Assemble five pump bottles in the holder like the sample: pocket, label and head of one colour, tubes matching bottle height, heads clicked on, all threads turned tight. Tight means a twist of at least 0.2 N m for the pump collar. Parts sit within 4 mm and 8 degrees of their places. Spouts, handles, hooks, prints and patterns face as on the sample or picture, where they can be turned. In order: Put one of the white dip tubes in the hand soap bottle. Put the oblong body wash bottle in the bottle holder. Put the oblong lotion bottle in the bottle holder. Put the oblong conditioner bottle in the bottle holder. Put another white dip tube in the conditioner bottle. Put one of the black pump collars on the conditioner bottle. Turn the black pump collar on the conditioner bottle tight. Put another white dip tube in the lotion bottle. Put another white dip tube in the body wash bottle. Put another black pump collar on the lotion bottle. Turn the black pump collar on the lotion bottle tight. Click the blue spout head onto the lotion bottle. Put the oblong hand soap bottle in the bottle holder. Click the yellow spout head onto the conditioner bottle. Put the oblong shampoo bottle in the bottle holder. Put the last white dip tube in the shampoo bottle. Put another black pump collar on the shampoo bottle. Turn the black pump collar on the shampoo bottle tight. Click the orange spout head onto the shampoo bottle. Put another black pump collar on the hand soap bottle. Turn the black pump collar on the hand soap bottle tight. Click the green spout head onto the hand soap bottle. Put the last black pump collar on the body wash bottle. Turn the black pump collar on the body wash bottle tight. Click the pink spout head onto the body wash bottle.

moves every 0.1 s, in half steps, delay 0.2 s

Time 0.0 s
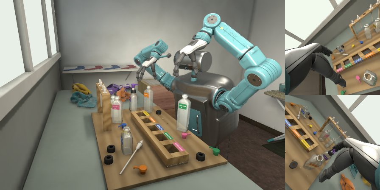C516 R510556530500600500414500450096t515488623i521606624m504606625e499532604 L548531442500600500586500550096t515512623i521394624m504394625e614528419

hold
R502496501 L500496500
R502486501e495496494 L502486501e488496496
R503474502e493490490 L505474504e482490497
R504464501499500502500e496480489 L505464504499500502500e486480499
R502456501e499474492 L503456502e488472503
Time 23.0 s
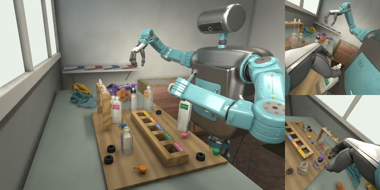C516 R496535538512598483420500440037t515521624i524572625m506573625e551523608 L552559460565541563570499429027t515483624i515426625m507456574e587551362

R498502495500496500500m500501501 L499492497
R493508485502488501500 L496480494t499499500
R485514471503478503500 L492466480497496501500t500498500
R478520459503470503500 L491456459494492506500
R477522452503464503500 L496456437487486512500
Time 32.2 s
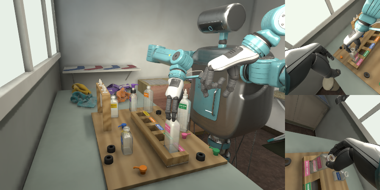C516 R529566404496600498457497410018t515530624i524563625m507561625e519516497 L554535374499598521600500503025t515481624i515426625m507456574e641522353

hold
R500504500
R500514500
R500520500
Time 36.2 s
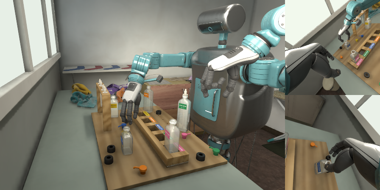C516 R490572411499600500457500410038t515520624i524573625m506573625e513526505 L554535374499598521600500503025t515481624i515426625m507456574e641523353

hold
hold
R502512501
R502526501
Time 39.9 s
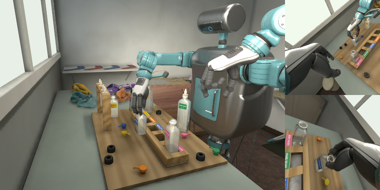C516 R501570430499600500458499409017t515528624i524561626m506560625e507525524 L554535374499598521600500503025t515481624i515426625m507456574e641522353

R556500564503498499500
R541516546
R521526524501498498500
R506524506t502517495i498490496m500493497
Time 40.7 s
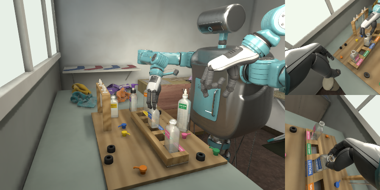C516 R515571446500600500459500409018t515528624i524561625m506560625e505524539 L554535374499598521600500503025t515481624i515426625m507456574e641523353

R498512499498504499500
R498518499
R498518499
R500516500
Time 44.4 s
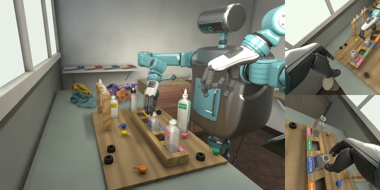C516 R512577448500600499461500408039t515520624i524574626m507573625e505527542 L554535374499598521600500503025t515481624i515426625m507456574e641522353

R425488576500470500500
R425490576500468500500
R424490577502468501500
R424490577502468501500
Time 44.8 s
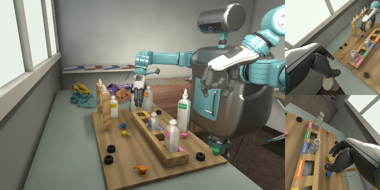C516 R497573464501600499481499402039t515520624i524574626m507573625e507526558 L554535374499598521600500503025t515481624i515426625m507456574e641522353

R425490576501468503500
R427490576499468502500e507502517
R427490576502468501500
R425488576502468501500
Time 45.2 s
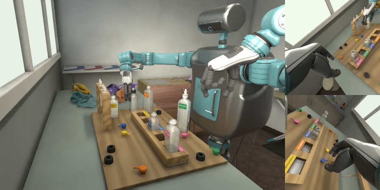C516 R481571480500600499504499400039t515520624i524574626m507573625e510529566 L554535374499598521600500503025t515481624i515426625m507456574e641522353

R428490572501470503500
R435492566501472503500
R451494551502480501500
R468494531502488501500
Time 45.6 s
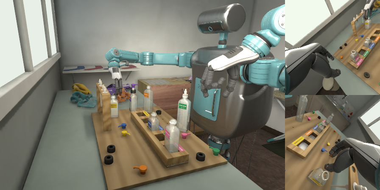C516 R466568495500600499525499403039t515520624i524574626m507573625e510529565 L554535374499598521600500503025t515481624i515426625m507456574e641522353

R485498514501494503500
hold
R499500502
hold
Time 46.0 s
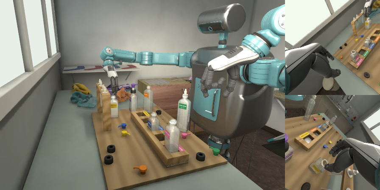C516 R460568501500600499533500406039t515520624i524574626m507573625e508528560 L554535374499598521600500503025t515481624i515426625m507456574e641522353

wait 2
R496514499
R494528500
R494542500
R496546501
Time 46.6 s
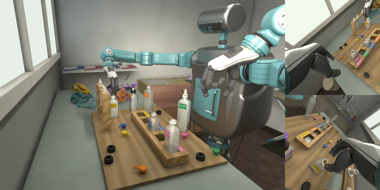C516 R460569501499600500533500406039t515520624i524574626m507573625e508528560 L554535374499598521600500503025t515481624i515426625m507456574e641522353

R498540499
R500530500e498508499
Re499498502
R500504500
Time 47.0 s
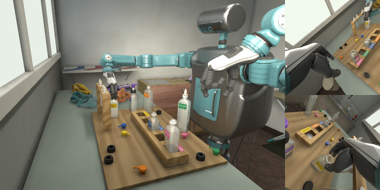C516 R459578501500600500533500406039t515520624i524574626m507573625e508532559 L554535374499598521600500503025t515481624i515426625m507456574e641522353

hold
hold
R500500500501500498500t500506500i500494500m500495500
hold
Rt500506500i500494500m500495500
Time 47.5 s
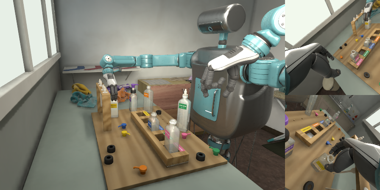C516 R459579501499600500533500406038t515520624i524574626m507573625e508532559 L554535374499598521600500503025t515481624i515426625m507456574e641522353

Rt500505500i500493500m500495500
R500500500t500504500i500494500m500495500
Rt500504500i500493499m500495500
Rt500499500i500498499m500495500
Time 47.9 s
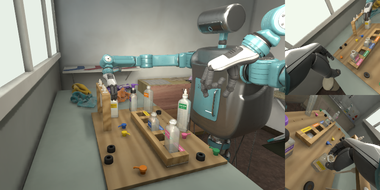C516 R459579501500600500533500406024t515527624i524565626m507566625e508532559 L554535374499598521600500503025t515481624i515426625m507456574e641522353

Rm500495500
Rm500495500
Rt501510498i499496499m500498499
Rt501517496i499493499m499497498
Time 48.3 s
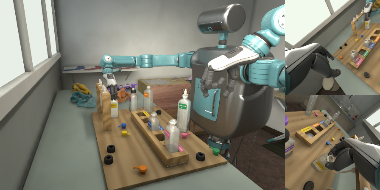C516 R459579501500600500533500406022t515526625i524563625m507561625e508532559 L554535374499598521600500503025t515481624i515426625m507456574e641522353

Rt501513497i499495499m500499498
R500492500t500512497i499493498m500496498
R500478500t501513496i498492497m500494497
R510468497500508500500t501514496i498491497m499493497
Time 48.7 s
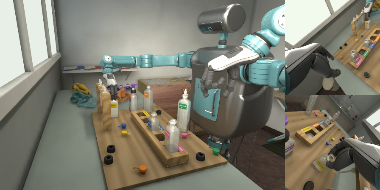C516 R459579501500600500533500406019t515529624i524563626m506562625e508532559 L554535374499598521600500503025t515481624i515426625m507456574e641522353

R528464493500520500500t502515496
R542466489500532500500
R548472485500538500500t502516495i499491497m500493497
R548480483500538500500t502519495i499490497m500492497
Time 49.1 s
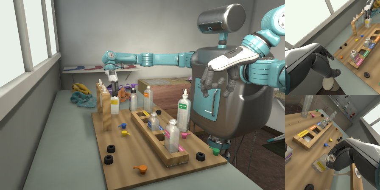C516 R463572500500600500524500403018t515529624i524562625m506562625e509530563 L554535374499598521600500503025t515481624i515426625m507456574e641522353

R548482483500538500500t502520493i498489496m500491496
R550480484498538499500
R550478484498538499500e520478534
R550480484498538499500
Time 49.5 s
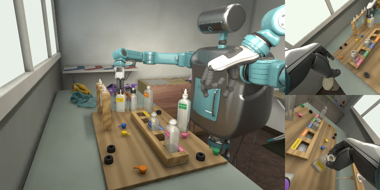C516 R473568497499600501496501400018t515530624i524562625m506562625e514528575 L554535374499598521600500503025t515481624i515426625m507456574e641522353

R550480484498538499500
R548482483499538497500
R548482485501538498500
R546486484501538498500
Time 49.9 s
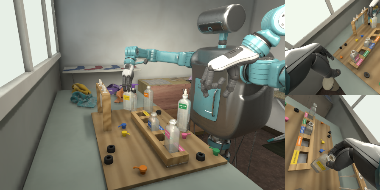C516 R483564494499600500469500405017t515530624i524562625m506562625e518524582 L554535374499598521600500503025t515481624i515426625m507456574e641523353

R543488485500538500500
R541494487498538499500
R538498488499538497500
R531506490501540498500
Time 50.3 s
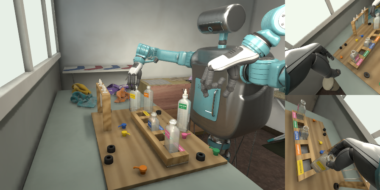C516 R492561490499600500445500417017t515530624i524562625m506562625e519521582 L554535374499598521600500503025t515481624i515426625m507456574e641523353

R527514490500540500500e486486474
R520520492500534500500e486492478
R510522497500526500500
R503520499500518500500
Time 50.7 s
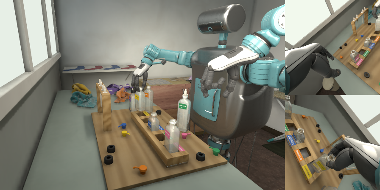C516 R499563488499600500424500435017t515530624i524562625m506562625e516519578 L554535374499598521600500503025t515481624i515426625m507456574e641523353

hold
hold
hold
R501506503497506501500
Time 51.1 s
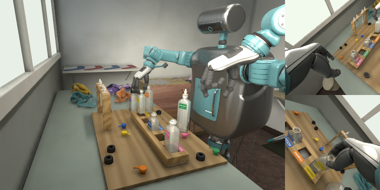C516 R500566488500600500417500444017t515530624i524562625m506562625e515520575 L554535374499598521600500503025t515481624i515426625m507456574e641522353

R502512505497510503500
R502516505
R501518503
R500518500
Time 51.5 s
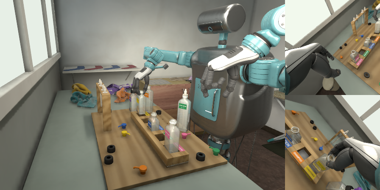C516 R500567489498600499415498447017t515530624i524562625m506562625e515520576 L554535374499598521600500503025t515481624i515426625m507456574e641522353

R501514498
R501508498t502519494i498488496
R500504500
hold
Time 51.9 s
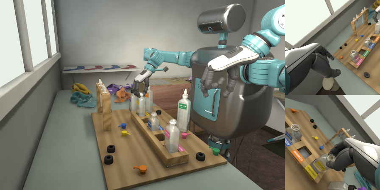C516 R500571488498600499415498447017t515530624i524562625m506562625e515522576 L554535374499598521600500503025t515481624i515426625m507456574e641522353

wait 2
R500508500
R500516500
R500522500
R502524501
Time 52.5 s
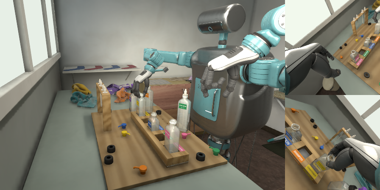C516 R500571489498600499415498447017t515530624i524562625m506562625e514523576 L554535374499598521600500503025t515481624i515426625m507456574e641522353

R502520501
R500514500
hold
hold
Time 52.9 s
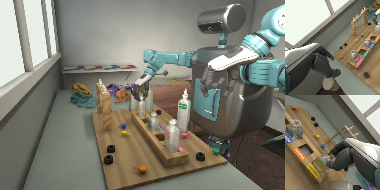C516 R500576489498600499415498447018t515530624i524562625m506562625e514525576 L554535374499598521600500503025t515481624i515426625m507456574e641522353

hold
R500500500t501509498i499494498m500495498
Rt501500500i500499500m500499500
Rt500499500i500501500m500501500
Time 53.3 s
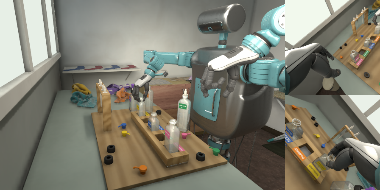C516 R500577489498600499415498447018t515530624i524562625m506562625e514526576 L554535374499598521600500503025t515481624i515426625m507456574e641522353

Rt500499500i500502500m500502500
Rt500499500i500503500m500503500
Rt500498500i500503500m500503500
Rt500492500i500509500m500510500
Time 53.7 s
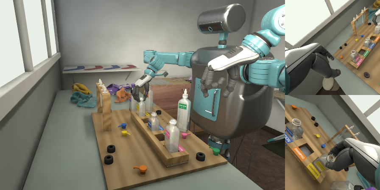C516 R500577489498600499415498447022t515527624i524564625m506563625e514526576 L554535374499598521600500503025t515481624i515426625m507456574e641522353

Rt500493500
Rt500495500i500506500
Rm500502500
hold
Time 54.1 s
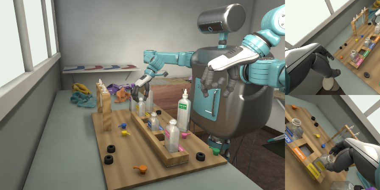C516 R500577489498600499415498447037t515521624i524573625m506572625e514526576 L554535374499598521600500503025t515481624i515426625m507456574e641522353

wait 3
R500492500
R500482500
R487466502500496500500
R464452507500490500500
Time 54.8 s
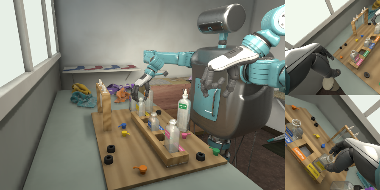C516 R500576489498600499415498447039t515520624i524574625m506573625e514526576 L554535374499598521600500503025t515481624i515426625m507456574e641522353

R439448511500484500500e515474524
R419452514500478500500e513478517
R408456515500474500500e509486511
R406458516500472500500e502490501
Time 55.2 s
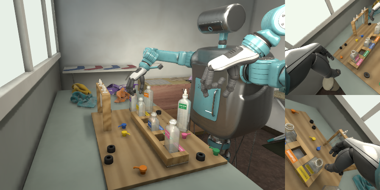C516 R491567490498600499420498440039t515520624i524574625m506573625e516522579 L554535374499598521600500503025t515481624i515426625m507456574e641522353

R405458518500472500500
R406458516502472501500
R406458516502474501500
R406458516502474501500
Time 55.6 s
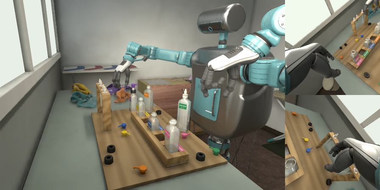C516 R471558494500600499433499426039t515520624i524574625m506573625e517519579 L554535374499598521600500503025t515481624i515426625m507456574e641522353

R407460517502474501500
R412462516502474501500
R428470513501480503500
R450478510501486503500
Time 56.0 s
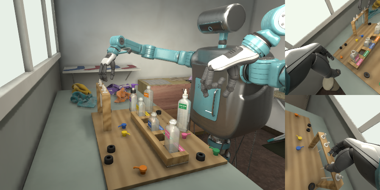C516 R452549497501600500449500414039t515520624i524574625m506573625e512518570 L554535374499598521600500503025t515481624i515426625m507456574e641522353

R472488507
R488494504500498500500
hold
hold
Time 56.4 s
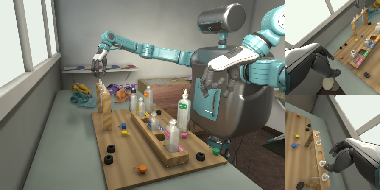C516 R443545498500600500457500410039t515520624i524574625m506573625e508516559 L554535374499598521600500503025t515481624i515426625m507456574e641522353

hold
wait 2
R497500501
hold
hold
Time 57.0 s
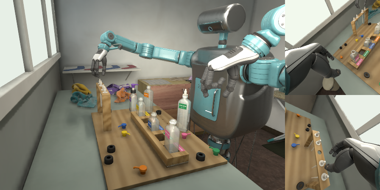C516 R443545499500600500457500410039t515520624i524574625m506573625e508516558 L554535374499598521600500503025t515481624i515426625m507456574e641522353

hold
R501516498t500505500i500495500m500495500
R503532499
R502546501t500505500i500495500
R500550500t501500500i500499500m501500500e502516513
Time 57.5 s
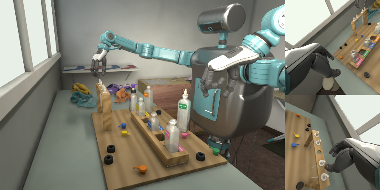C516 R443546498500600500457500410037t515521624i524573625m506572625e508516558 L554535374499598521600500503025t515481624i515426625m507456574e641522353

R500544500t501505499i500497499m500498499e502514511
R500530500t500501500i500498500m500498500
R500516500t500504500i500497500
Rt501510498i499495499m500495499
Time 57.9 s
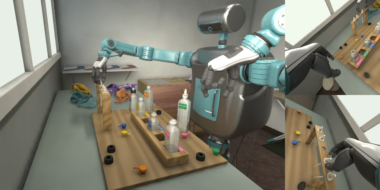C516 R443555498500600500457500410029t515525624i524568625m507569625e508520561 L554535374499598521600500503025t515481624i515426625m507456574e641523353

Rt500501500i500499500m500499500
Ri500501500
Rt499495501m500502501
Rt499502501i500496501m500496501
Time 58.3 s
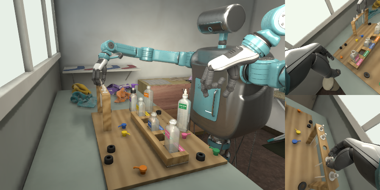C516 R443557499500600500457500410017t516532623i523564625m506565624e508521561 L554535374499598521600500503025t515481624i515426625m507456574e641523353

Ri500496500
Rt500505500i500495500m500495500
Rt500505500i500494500m500494500
Rt500505500i500495500m500494500
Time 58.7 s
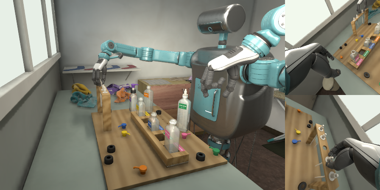C516 R443557499500600500457500410018t515530625i524563626m506563626e508521561 L554535374499598521600500503025t515481624i515426625m507456574e641523353

Rt500504500i500494500m500495500
Rt500499500i500494500m500500499
Ri500494500
Rt500506498i499499499m500496498
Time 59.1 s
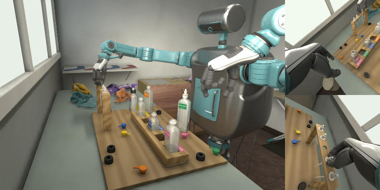C516 R443557498500600500457500410010t515534625i524557626m507559627e508521561 L554535374499598521600500503025t515481624i515426625m507456574e641523353

Rt501509498i499500499m500495499
R500494500m500496499
R499480502t502506499i500498499
R500458500t501504499i499496498
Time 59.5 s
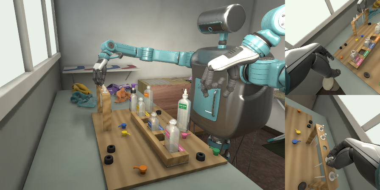C516 R443557498500600500457500410007t514534624i524556626m507556625e508521561 L554535374499598521600500503025t515481624i515426625m507456574e641523353

R500432500
R500414500t501504499m500498500
R500408500
R500408500
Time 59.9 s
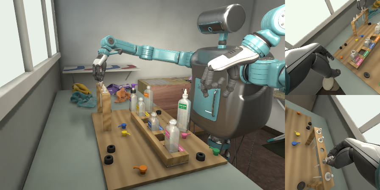C516 R443549499500600500457500410006t515536624i524557626m507555625e508518559 L554535374499598521600500503025t515481624i515426625m507456574e641523353

R500408500
R518424498e509458486
R553460489e516478539
R583494487
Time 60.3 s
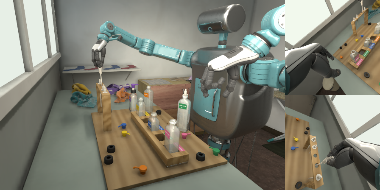C516 R443530499500600500457500410006t515535624i524557625m507555625e508508552 L554535374499598521600500503025t515481624i515426625m507456574e641523353

R601518484500500500500
R606524482t502506499m499498499
R608530480i499496499
R608528480t502507498i499495499
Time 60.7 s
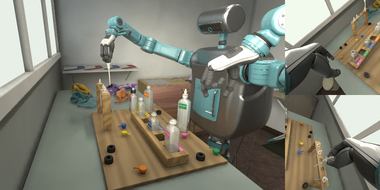C516 R457526496500600500457500410006t515535624i524557625m507555625e512507564 L554535374499598521600500503025t515481624i515426625m507456574e641523353

R607528480
R605528479m500498499e517502531
R602526480t501506498e515498524
R588522484e511496517
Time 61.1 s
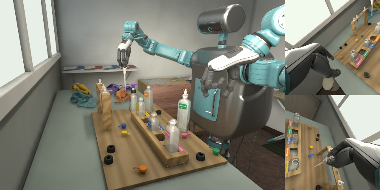C516 R480531492499600500456500410005t515536624i524557626m506554625e516510575 L554535374499598521600500503025t515481624i515426625m507456574e641523353

R561518489
R534510493
Rt501505499
Rt501504499i499496498m500499499
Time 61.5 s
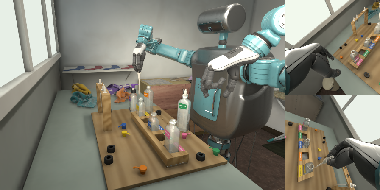C516 R498536489499600500456500410005t515536624i524557626m506554625e519509579 L554535374499598521600500503025t515481624i515426625m507456574e641522353

R500500500
hold
hold
R499506502496498499500
